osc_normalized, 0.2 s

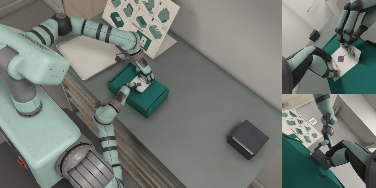R 448 12 100, 83 9 -56, 55 6 83, 0, tips 13 36 103, 18 45 106, 4 46 105. L 526 23 85, 0 0 -100, -14 99 0, 40, tips 13 -13 105, 18 -65 105, 3 -65 105. Base. Camera -15 -462 1110, 39 36 -85, 72 -69 4

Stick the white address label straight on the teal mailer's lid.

[-0.001, -0.001, 0.006, 0.000, 0.000, 0.000, 1.00, 0.000, -0.018, 0.002, -0.005, 0.015, -0.003, 0.000, 0.008, 0.003, 0.000, 0.000, 0.000, 0.000, 0.000, 0.000, 0.03, 0.000, 0.000, 0.000, 0.000, 0.000, 0.000, 0.000, 0.000, 0.000, 0.000, 0.000, 0.000]
